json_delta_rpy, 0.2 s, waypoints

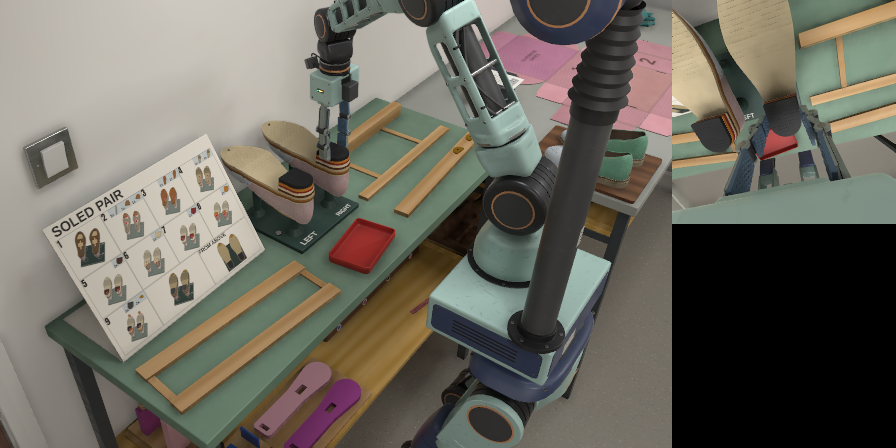R 510 -118 180, 1 1 -100, -1 -100 -1, 53. Base. Camera -278 934 1006, 47 -63 -62, -80 -60 0

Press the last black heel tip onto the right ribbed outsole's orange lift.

{"arm": {"position": {"x": -0.8, "y": -0.6, "z": -16.0}, "rotation": {"roll": -0.2, "pitch": 0.8, "yaw": 0.0}, "grip": 0.30}}
